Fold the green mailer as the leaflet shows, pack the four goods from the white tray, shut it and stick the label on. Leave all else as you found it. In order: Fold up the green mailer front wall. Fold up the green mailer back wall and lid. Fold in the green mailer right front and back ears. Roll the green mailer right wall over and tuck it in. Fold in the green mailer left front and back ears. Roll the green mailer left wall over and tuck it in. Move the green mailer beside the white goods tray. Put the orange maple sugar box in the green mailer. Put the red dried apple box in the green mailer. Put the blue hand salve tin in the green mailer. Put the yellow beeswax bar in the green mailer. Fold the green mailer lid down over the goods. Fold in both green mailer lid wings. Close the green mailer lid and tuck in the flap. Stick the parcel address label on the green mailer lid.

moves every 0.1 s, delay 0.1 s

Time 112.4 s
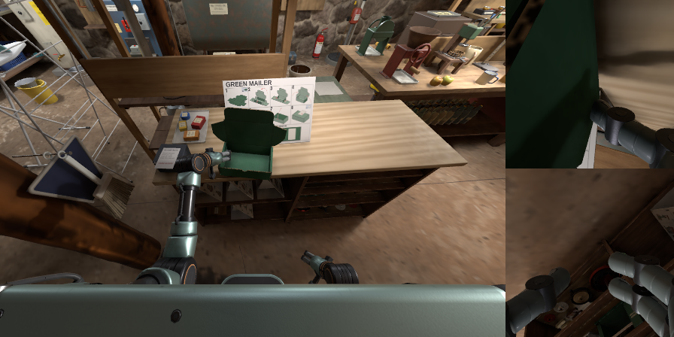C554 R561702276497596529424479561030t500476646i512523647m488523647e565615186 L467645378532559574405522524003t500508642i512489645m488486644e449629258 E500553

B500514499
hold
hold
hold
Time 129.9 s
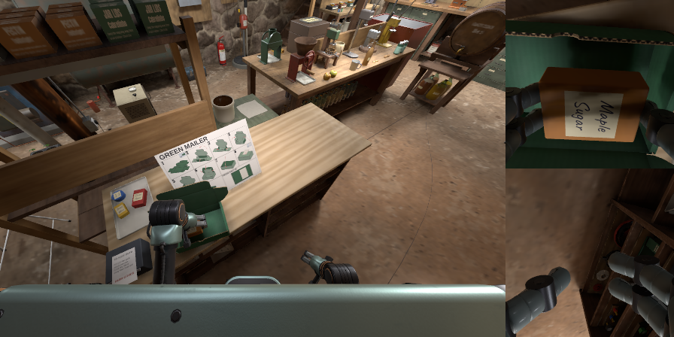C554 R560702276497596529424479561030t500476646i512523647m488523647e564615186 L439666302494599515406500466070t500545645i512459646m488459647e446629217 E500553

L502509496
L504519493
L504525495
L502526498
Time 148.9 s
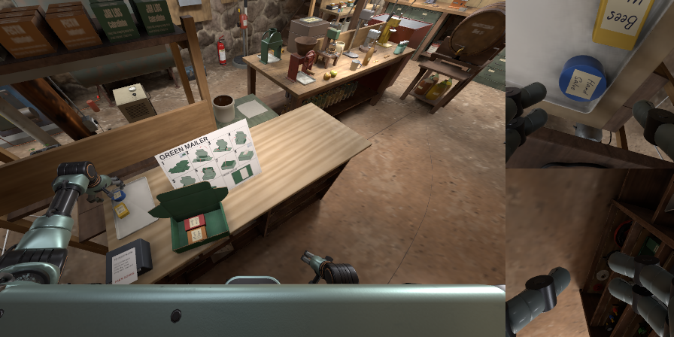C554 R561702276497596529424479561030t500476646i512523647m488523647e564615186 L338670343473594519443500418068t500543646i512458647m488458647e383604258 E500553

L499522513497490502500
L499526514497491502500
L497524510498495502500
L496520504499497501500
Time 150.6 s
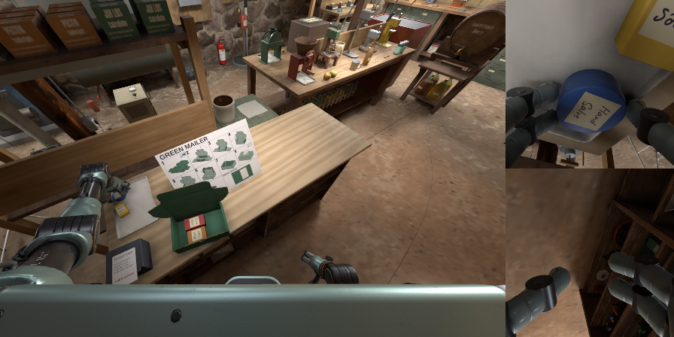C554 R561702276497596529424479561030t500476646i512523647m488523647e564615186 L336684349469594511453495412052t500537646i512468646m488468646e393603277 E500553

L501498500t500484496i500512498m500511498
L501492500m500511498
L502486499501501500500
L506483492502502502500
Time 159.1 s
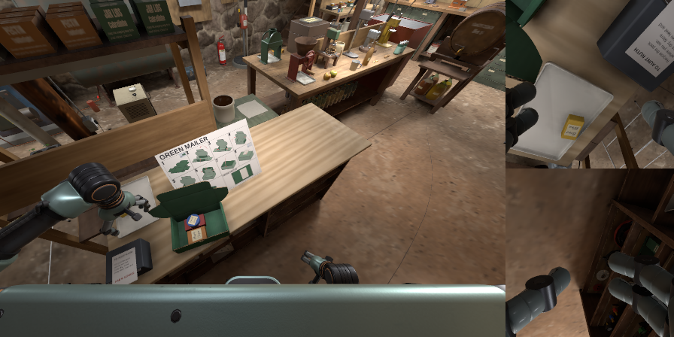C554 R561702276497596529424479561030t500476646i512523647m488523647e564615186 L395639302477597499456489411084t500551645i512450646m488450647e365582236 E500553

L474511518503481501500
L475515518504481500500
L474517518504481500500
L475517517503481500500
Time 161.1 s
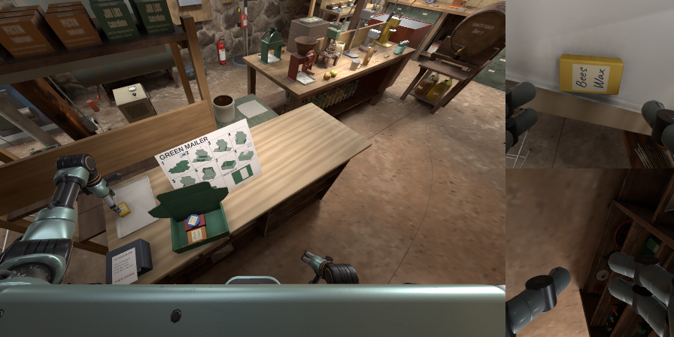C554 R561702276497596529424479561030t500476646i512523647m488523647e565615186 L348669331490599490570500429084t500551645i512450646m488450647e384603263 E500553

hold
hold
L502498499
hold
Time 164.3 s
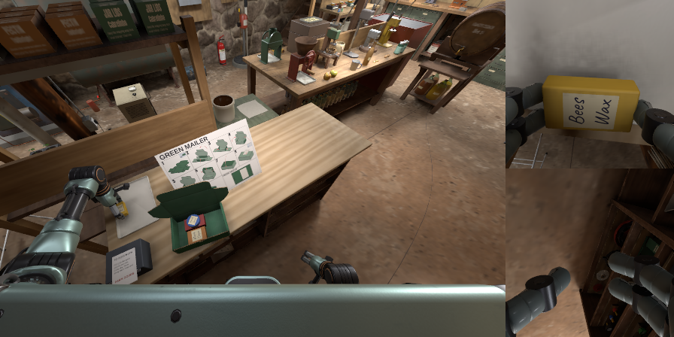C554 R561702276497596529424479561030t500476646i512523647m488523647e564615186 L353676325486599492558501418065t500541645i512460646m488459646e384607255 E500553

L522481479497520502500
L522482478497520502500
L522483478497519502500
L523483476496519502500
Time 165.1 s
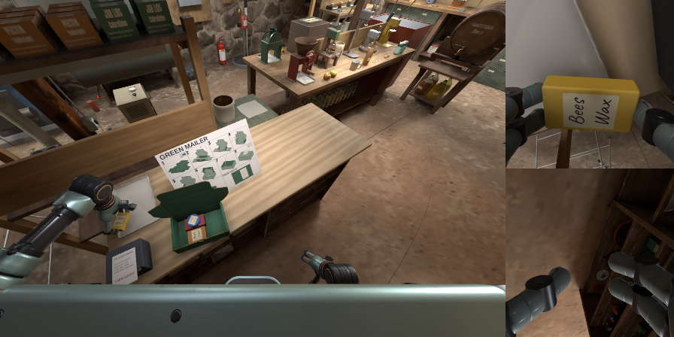C554 R561702276497596529424479561030t500476646i512523647m488523647e564615186 L371662307474596495504496400065t500541645i512460646m488459646e371594233 E500553

L527489474495519502500
L528491474495519502500
L529493476496519501500
L531496479497519499500
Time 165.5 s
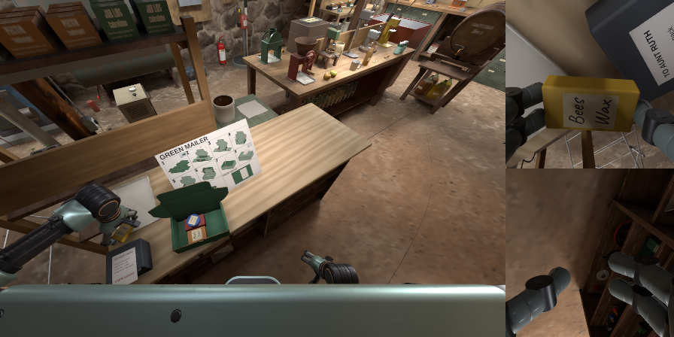C554 R561702276497596529424479561030t500476646i512523647m488523647e564615186 L381658296469595496476489404065t500541645i512460646m488459646e365583229 E500553

L533497482497519498500
L535499488498519496500
L537500495499519495500
L537502501499518495500
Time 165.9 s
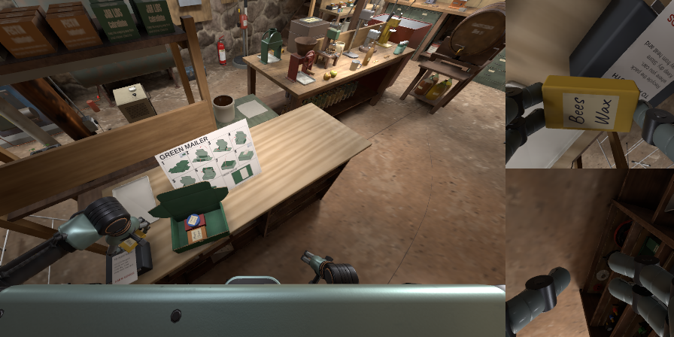C554 R561702276497596529424479561030t500476646i512523647m488523647e564615186 L395657289472596501450486415065t500541645i512460646m488459646e367586224 E500553

L539503506499518495500
L539504509499517496500
L539504511500517496500
L540506512500517496500
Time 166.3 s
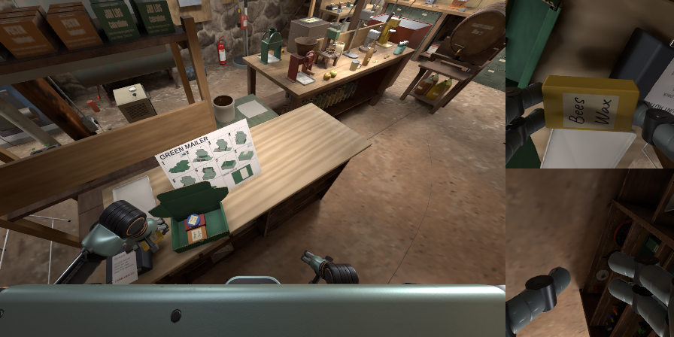C554 R561702276497596529424479561030t500476646i512523647m488523647e564615186 L408658291479598506431489428065t500541645i512460646m488459646e390612216 E500553

L542508513500518495500
L544510513500518495500
L545512514501519495500
L545514514501519495500
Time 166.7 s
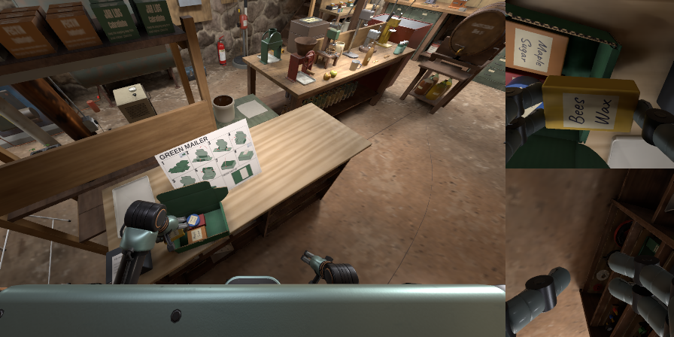C554 R561702276497596529424479561030t500476646i512523647m488523647e564615186 L425661296487599510415494447065t500541645i512460646m488459646e424628215 E500553

L531510510501513497500
L514504504501506499500
hold
hold
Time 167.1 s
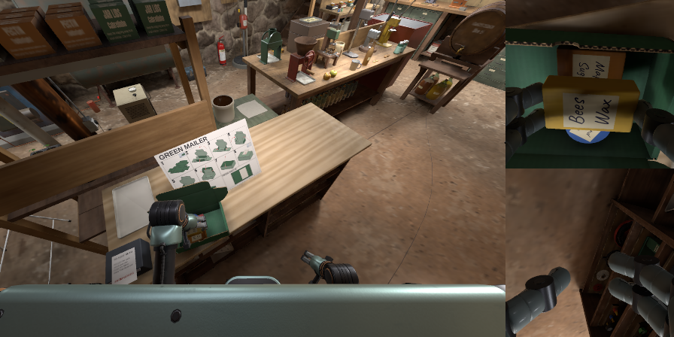C554 R560702276497596529424479561030t500476646i512523647m488523647e563615186 L440666301495599513406499467065t500541645i512460646m488459646e446629217 E500553

hold
hold
L500500500
hold
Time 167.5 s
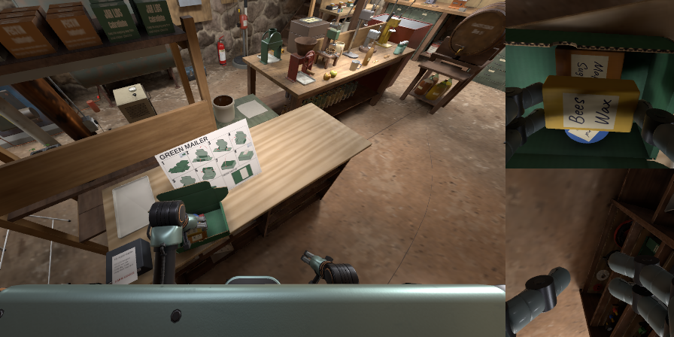C554 R561702276497596529424479561030t500476646i512523647m488523647e564615186 L440666301495599513406500467065t500541645i512460646m488459646e447629216 E500553

L499500500
hold
hold
hold
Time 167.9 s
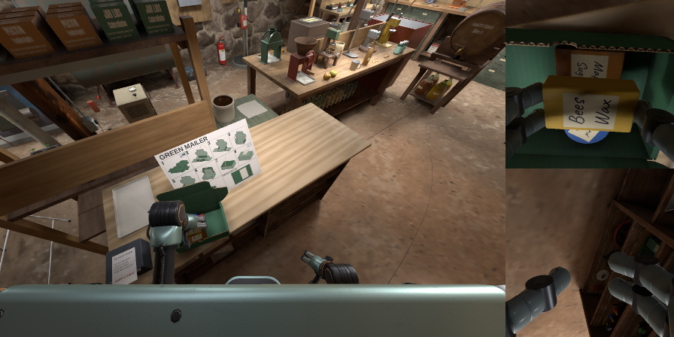C554 R560702276497596529424479561030t500476646i512523647m488523647e564615186 L440666301495599513406500467065t500541645i512460646m488459646e446629216 E500553

L500510499
L500521499
L500524499
L500518500
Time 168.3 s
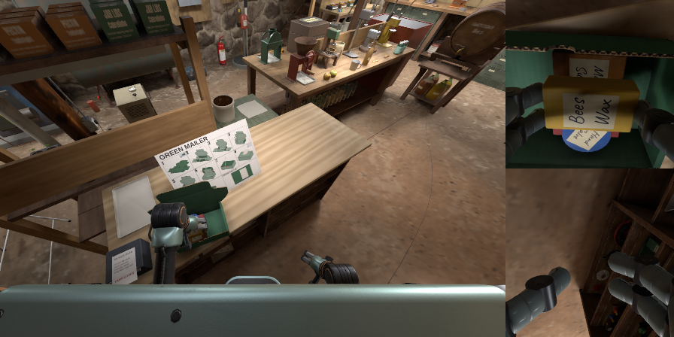C554 R560702276497596529424479561030t500476646i512523647m488523647e564615186 L440671300495599513406500467065t500541645i512460646m488459646e445629215 E500553

L500515500
L500512500
hold
L499501499
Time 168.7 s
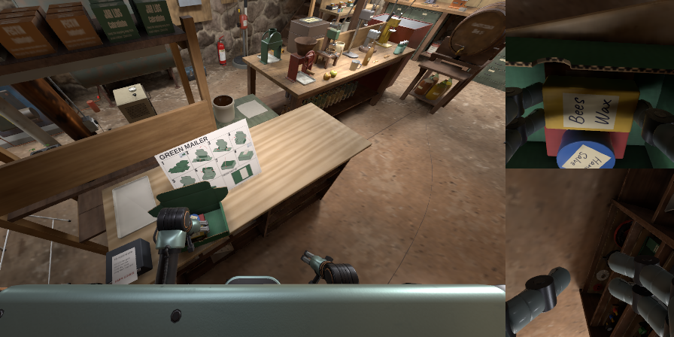C554 R560702276497596529424479561030t500476646i512523647m488523647e564615186 L440678301495599513406500467065t500541645i512460646m488459646e445629214 E500553

hold
hold
R494485518496504506500 L500500500t500487498i500510499m500510499
R489469535492507512500 L500497500t500496500i500503500m500503500
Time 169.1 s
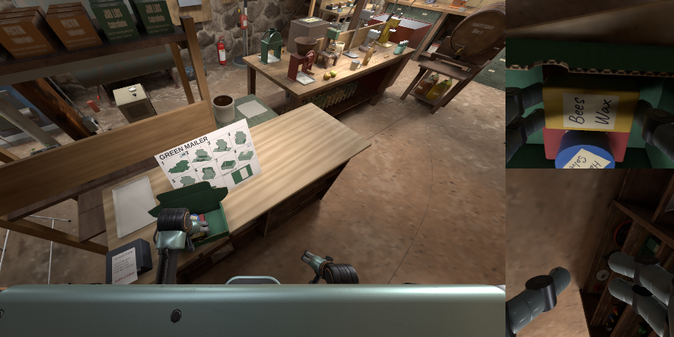C554 R560702276497596529424479561030t500476646i512523647m488523647e564615186 L440678301495599513406500467065t500541645i512460646m488459646e444629214 E500553

R487461546490508515500 L501485501t500501500i500499500m500499500
R487463544489509515500 L501473501500499499500t500502500i500498500m500498500
R487462545490509515500 L501475501498495496500t500503500i500497500m500497500
R487461544490509515500 L500484500497491492500t500503500i500497500m500497500
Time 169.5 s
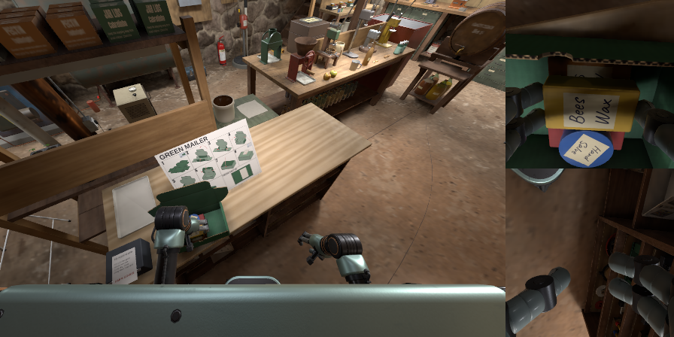C554 R555689292482597518436474572030t500476646i512523647m488523647e571624202 L440673300495599513406500466068t500543645i512458646m488458647e445629215 E500553

R486462542490508515500 L500490500496488489500
R486462544490509515500 L500491499495488489500
R486463543489509515500 L500491500495488489500
R487464542490508515500 L501492500495488489500
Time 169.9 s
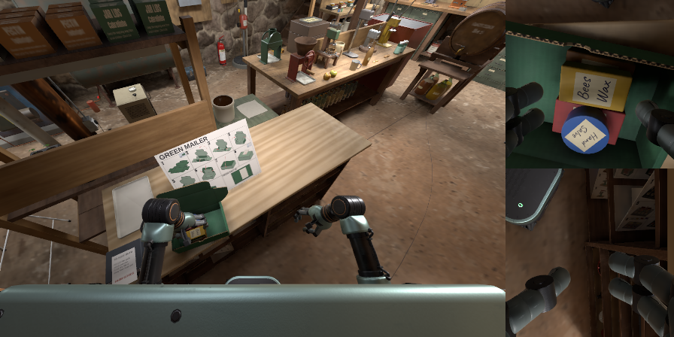C554 R549673310463592509452473583030t500476646i512523647m488523647e577629227 L440667301507599508413510452074t500546645i512455646m488455647e432630219 E500553

R487462542490509515500 L501491499495488489500
R487463541490509515500 L501491499496488489500
R487462542490509515500 L501491498496487488500
R487463542491509515500 L501492499495487488500
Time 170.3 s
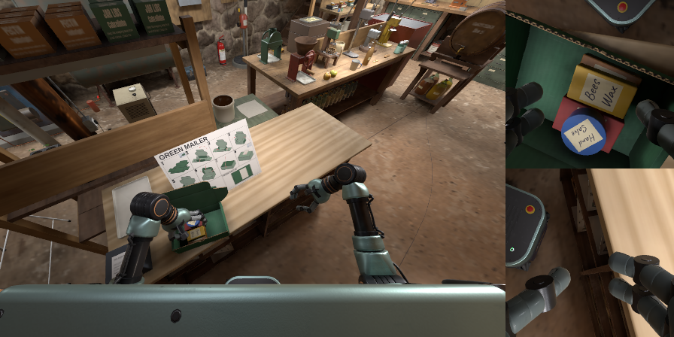C554 R544658327445583501468478592030t500476646i512523647m488523647e579628249 L441664300520598504424518437074t500546645i512455646m488455647e417628222 E500553

R486463542491509515500 L501492499495488488500
R486463542491509515500 L502491499496488489500
R486463542490509515500 L502491498496488489500
R487463541490509515500 L502491499496488489500
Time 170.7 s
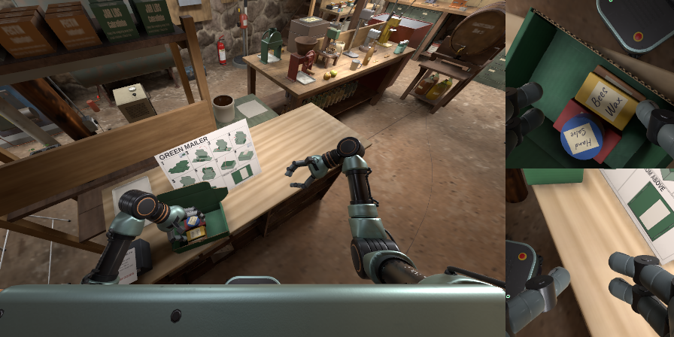C554 R539644343430571499482485597030t500476646i512523647m488523647e577622269 L442661300534594502438524425074t500546645i512455646m488455647e402622223 E500553

R487463541491510515500 L501492499495488489500
R488466537492509514500 L501492499496489489500
R492478523495505509500 L501495499498493493500
R497491508498502503500 L500497499499497497500
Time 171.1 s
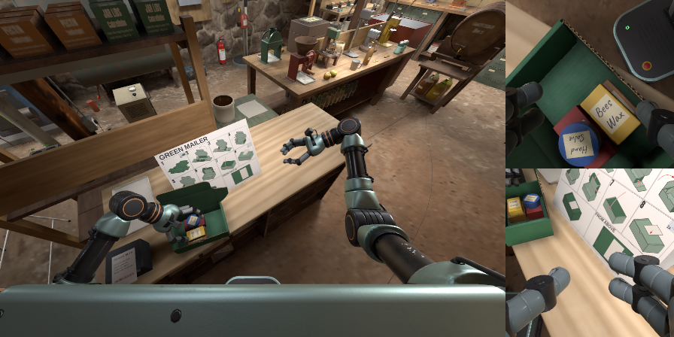C554 R533629361416554500497496600030t500476646i512523647m488523647e575612285 L443657300547588503456526414074t500546645i512455646m488455647e389614223 E500553

L501499498
hold
hold
hold
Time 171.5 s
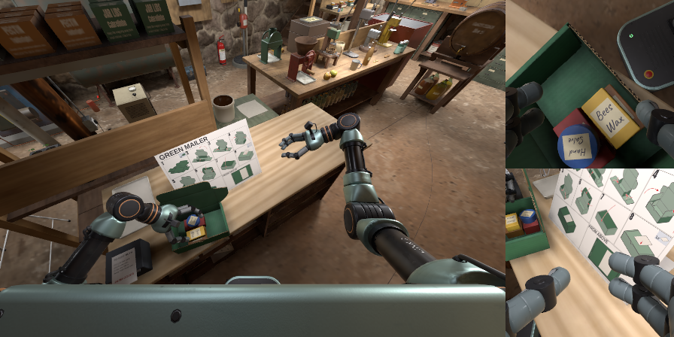C554 R531625365413550500500500600030t500476646i512523647m488523647e575611287 L443657300551586504462527412074t500546645i512455646m488455647e387612223 E500553

B497501504
B489505516
B478511534
B467516551
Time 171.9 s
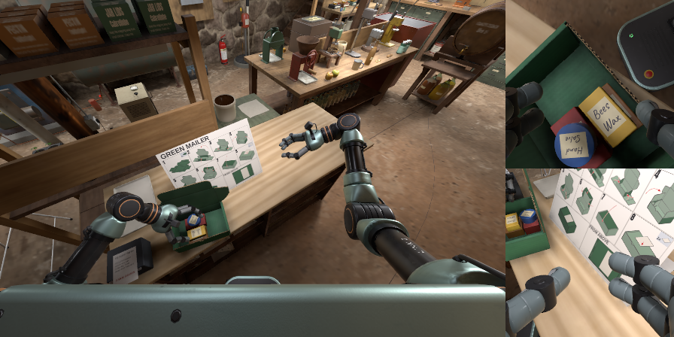C554 R531625364413550500501500600030t500476646i512523647m488523647e574610285 L443657299551586503461526412074t500546645i512455646m488455647e386612221 E500553

B458519562
B454520568
B455520567
B458518563
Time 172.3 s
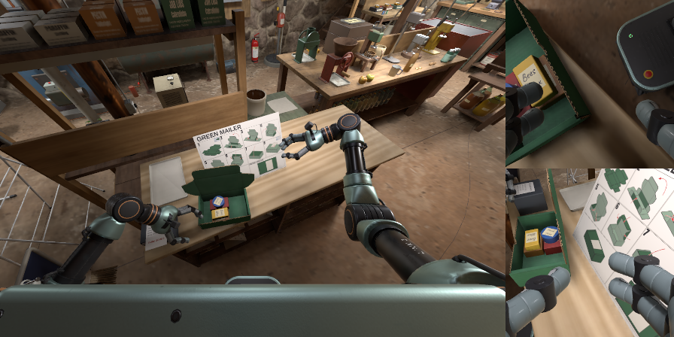C554 R532625364414550500500500600030t500476646i512523647m488523647e576611286 L444657299551586504461527412074t500546645i512455646m488455647e387611222 E500553

B466515552
B476511537
B489505519
hold
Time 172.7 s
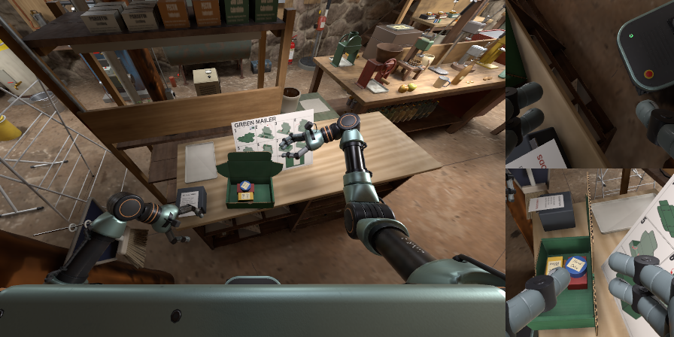C554 R532625366414550501500500600030t500476646i512523647m488523647e576610289 L444657301551586504461527412074t500546645i512455646m488455647e389612224 E500553

hold
hold
hold
R498496495
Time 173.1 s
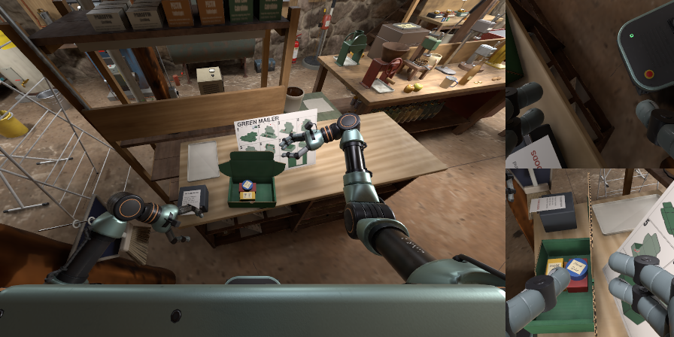C554 R531626365413550500501500600030t500476646i512523647m488523647e574610286 L443657300551586504461527412074t500546645i512455646m488455647e387612222 E500553

hold
hold
hold
hold
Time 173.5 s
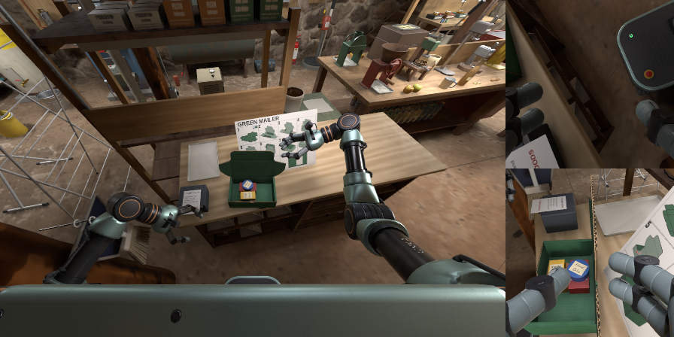C554 R532625365414550501500500600030t500476646i512523647m488523647e575611287 L443657300551586504461527412074t500546645i512455646m488455647e388612223 E500553

hold
R488505501 L502495515498494495500t500493500i500507500m500507500
R475512502 L503492530496489490500t500488500i500512500m500512500
R469516502 L503491539495486488500t500488500i500512500m500512500
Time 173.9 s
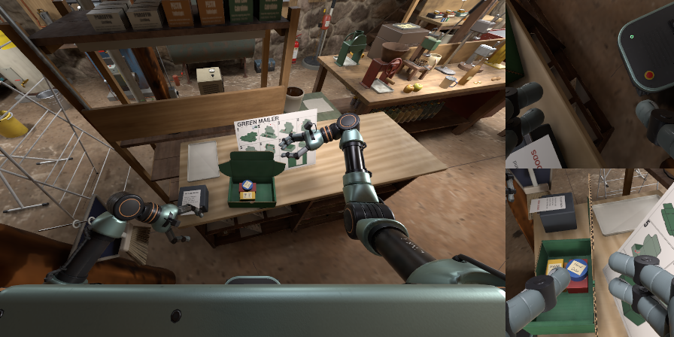C554 R530626365413550501500500600030t500476646i512523647m488523647e573611287 L443656302553585504465527410072t500545645i512456646m488456647e387613224 E500553

R471516502 L503492538495487488500t500488500i500512500m500512500
R482510500 L503494524497491492500t500499500i500501500m500501500
L502496508t500495499i500504499m500504499
R501498497 Lt500496500i500503500m500503500
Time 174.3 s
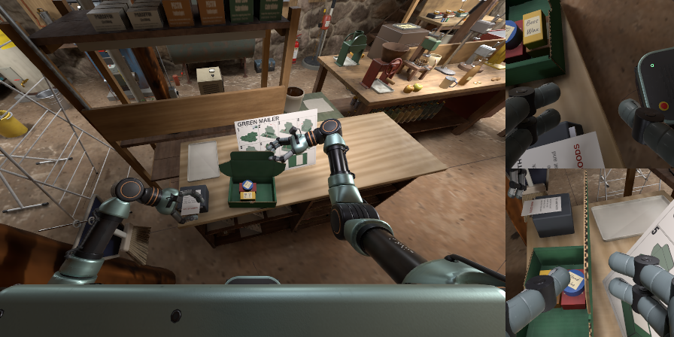C554 R519632366413550500500500600030t500476646i512523647m488523647e566612286 L446653316565576508484524404046t500532646i512469647m488469647e393617233 E500553

Li500505500m500505500
Lt500496500i500504500m500504500
Li500502500m500502500
Lt500491498i500506499m500506499
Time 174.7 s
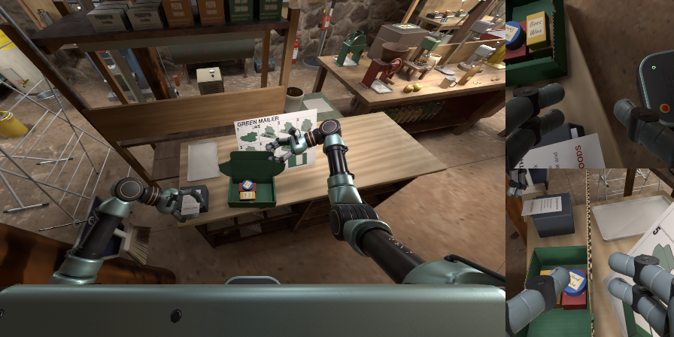C554 R519632366413550501500500600030t500476646i512523647m488523647e565612287 L445653317564576509485524404038t500528645i512473646m488473646e392617234 E500553

R500499500 Lt500498500i500501500m500501500
R500499499 Lt500493498i500505499m500506499
Lt500504501i500499501m500499501
hold
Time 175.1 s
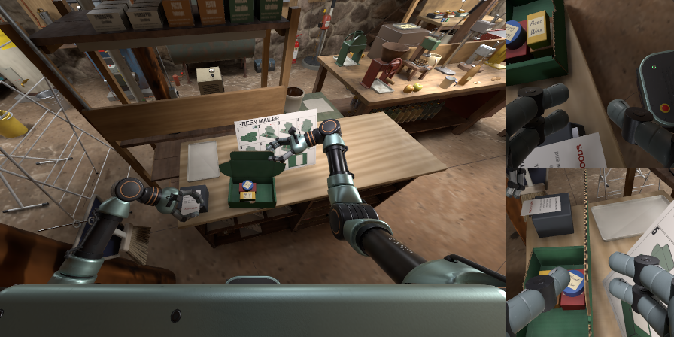C554 R519632366413550500500500600030t500476646i512523647m488523647e565612287 L445653317564576509485524404029t500522644i512476646m488476646e392617233 E500553

hold
Rt500505500i500495500m500495500 L502496516498494495500m500499500
L504493532496489490500
Rt500506500i500495500m500495500 L505491540495486488500
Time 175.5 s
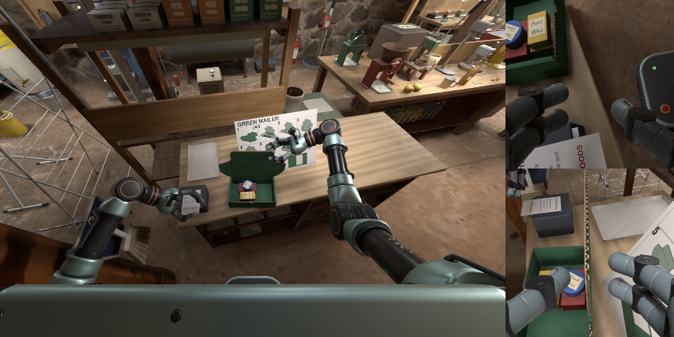C554 R519632367413550501500500600030t500476646i512523647m488523647e565612287 L445653317565576509485524404034t500526645i512475647m488475647e393618235 E500553

Rt500506500i500495500m500495500 L505491539495486488500
Rt500505500i500495500m500495500 L505490539495486488500
Rt500505500i500495500m500495500 L505490538496486488500
Rt500505500i500495500m500494500 L505490539496485488500
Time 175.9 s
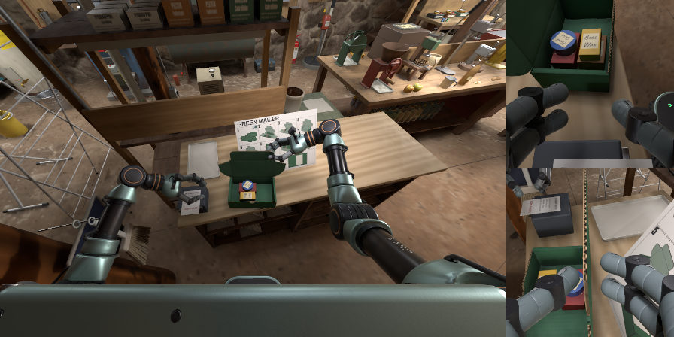C554 R519632366413550501501500600015t500484646i512516647m488516647e565612287 L448649336575563519511516402034t500526645i512475647m488475647e399621245 E500553

R501499498501500500500t500505500i500495500m500494500 L505491539495485488500
R501501496507500500500t500505500i500495500m500494500 L505491538495486488500
R501503494514500500500t500505500i500495500m500494500 L505491535496487489500
R500504491519500501500t500505500i500495500m500495500 L503493523497491493500
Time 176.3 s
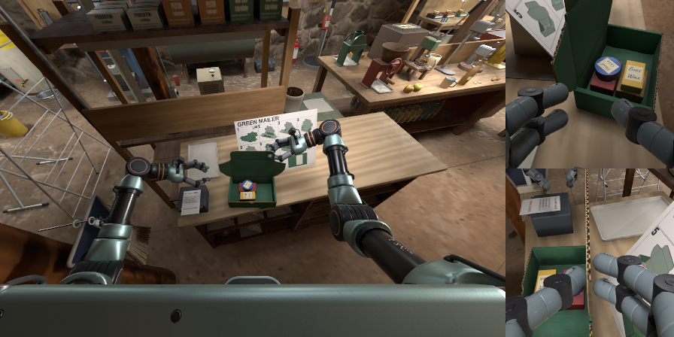C554 R519632366414550502500496600003t500490646i512510647m488509647e566613285 L450645353580551530532505405034t500526645i512475647m488475647e405622255 E500553

R500502490520500501500t500504498i500497498m500497498
R500502490520500500500t500511494i500490495m500492496
R500503491520500500500t500518489i500483491m500487492
R501505492520500500500t500520489i500481491m500486493
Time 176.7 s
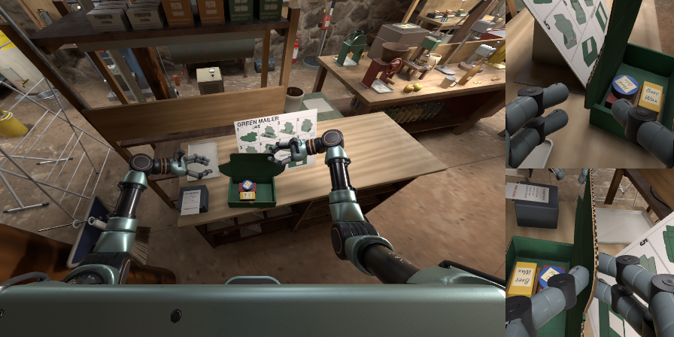C554 R518633364413548514501472596000t500492646i512510647m488507647e566620275 L451643359581547535540500408034t500526645i512475647m488475647e407622259 E500553

R501506492519500500500
R501507492519500500500i500480491
R501508492520500500500
R501510493520500499500t500518490i500479490
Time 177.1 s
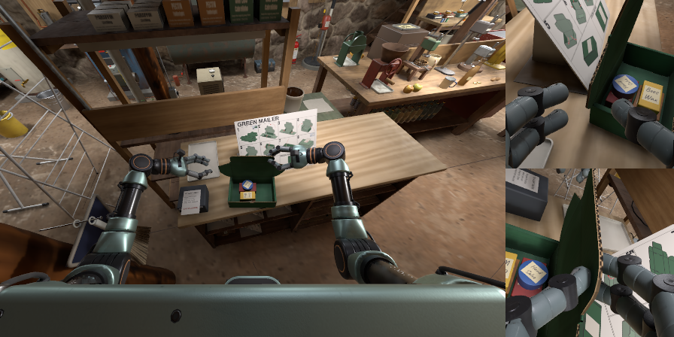C554 R518634361413542527501447585000t500493645i512511647m488505646e568625266 L451643359581547535540500408034t500526645i512475647m488475647e407622259 E500553

R501512494520500499500
R501514495519500499500i500477489
R502515495520500499500
R502516496519500499500 L501500501
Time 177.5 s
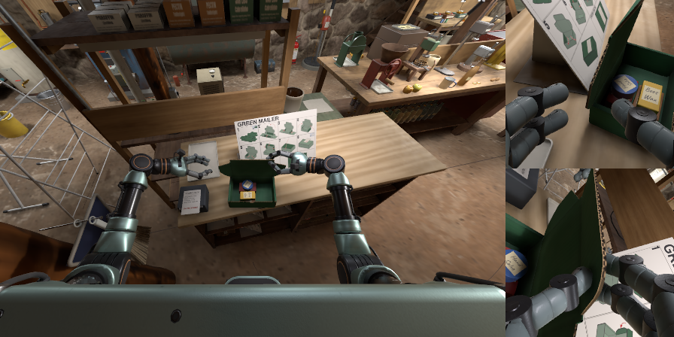C554 R518635359413531539501422563000t500495644i512512647m488506646e568628258 L451643360581547535540500408034t500526645i512475647m488475647e408622260 E500553

R502517497519500499500
R502516498519500499500t500515492m500483493
R501514498519501499500
R501514498520501499500t500516491i500481491m500481491
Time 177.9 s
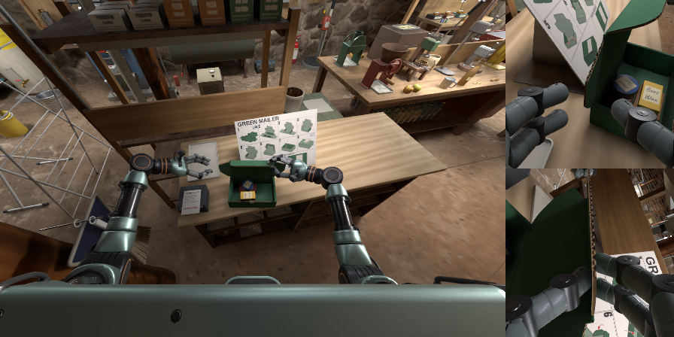C554 R519639358413520545501409542000t500495644i512510646m488508647e568630252 L451643360581547535540500408034t500526645i512475647m488475647e408622260 E500553

R501514498519500500500
R502513499519500500500
R502513501519500500500
R501513502519500499500
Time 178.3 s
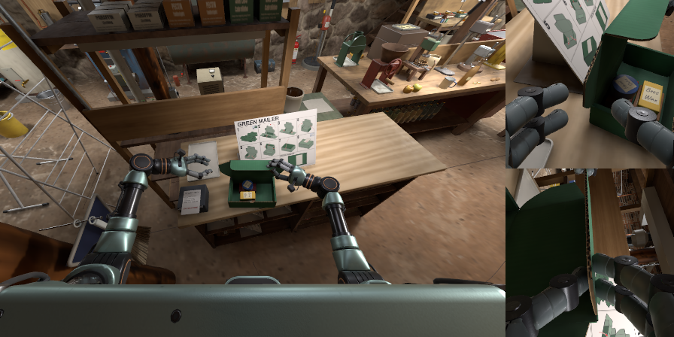C554 R518642357413505550501401511000t500494644i512508646m488509647e567630249 L451643360581547535540500408034t500526645i512475647m488475647e408622260 E500553

R501513502518500499500
R502513502518500499500
R501512502519500500500
R501512503519500500500i500484492m500479490
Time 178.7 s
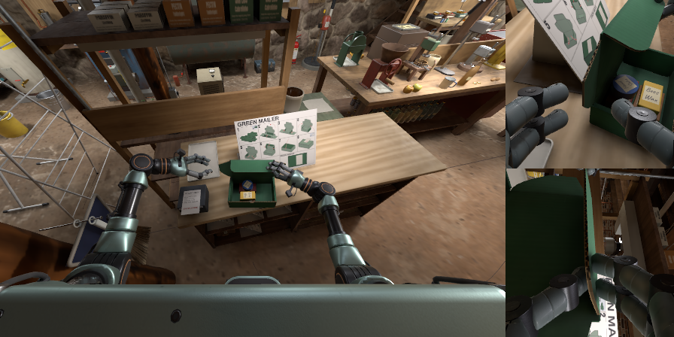C554 R518645358413491549500402482000t500494644i512508646m488510647e566630253 L451643359581547535540500408034t500526645i512475647m488475647e408622260 E500553

R502512504518500499500
R502511504518500499500
R501511504517500499500
R501509502510500499500
